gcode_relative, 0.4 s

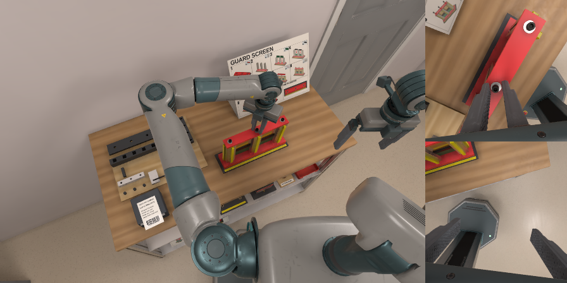R 380 -204 378, 0 0 -100, 0 -100 0, 128. L 539 77 210, 0 0 -100, -49 -87 0, 22. Base. Camera 24 229 1084, 46 3 -89, 1 -100 -3

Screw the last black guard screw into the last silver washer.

T2 G91 G1 X0.4 Y-0.4 Z0.3 A-0.1 B-0.1 C47.7 S21.9
